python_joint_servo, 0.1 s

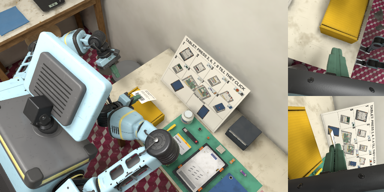R joints 140 15 -111 128 -145 89 29, 509 -9 201, 90 11 -43, 43 1 90, 0. L joints 98 50 -58 102 -81 81 -34, 529 184 153, 6 -55 -83, -99 -13 1, 0. Torso joints 375. Base. Camera 146 -500 1261, 32 39 -86, 77 -64 0
right.servo_j([2.448, 0.256, -1.941, 2.237, -2.538, 1.554, 0.507])
right.gripper.move(0.000)
left.servo_j([1.719, 0.874, -1.012, 1.781, -1.406, 1.405, -0.596])
left.gripper.move(0.000)
torso.move(0.375)
base.move(0.000, 0.000, 0.000)

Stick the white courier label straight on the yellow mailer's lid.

right.servo_j([2.368, 0.194, -1.989, 2.211, -2.617, 1.595, 0.559])
left.servo_j([1.719, 0.875, -1.011, 1.783, -1.405, 1.405, -0.596])
